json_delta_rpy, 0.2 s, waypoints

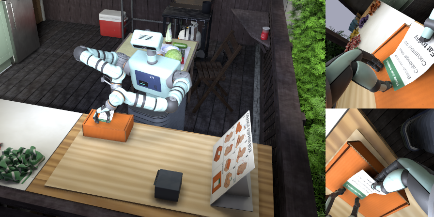R 502 -36 118, 89 28 -37, -35 -12 -93, 0, tips 13 32 105, 18 43 106, 4 43 106. L 609 -10 101, 2 -1 -100, -46 89 -1, 37, tips 13 -14 104, 18 -64 105, 3 -64 105. Base. Camera 1849 991 1263, -74 -38 -56, -48 88 4

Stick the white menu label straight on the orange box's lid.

{"right": {"position": {"x": 1.4, "y": 0.3, "z": -0.7}, "rotation": {"roll": 0.0, "pitch": 0.2, "yaw": 0.0}, "thumb": {"thumb_x": 0.5, "thumb_y": 6.6, "thumb_z": -2.5}, "index": {"index_x": 0.0, "index_y": -4.4, "index_z": -1.5}, "middle": {"middle_x": 0.0, "middle_y": -1.8, "middle_z": -1.5}}, "left": {"position": {"x": 0.3, "y": 0.5, "z": -8.4}, "rotation": {"roll": 0.2, "pitch": 0.5, "yaw": 0.4}, "grip": 0.52, "thumb": {"thumb_x": 6.5, "thumb_y": 2.7, "thumb_z": 0.4}, "middle": {"middle_x": -0.5, "middle_y": -4.1, "middle_z": 2.0}}}
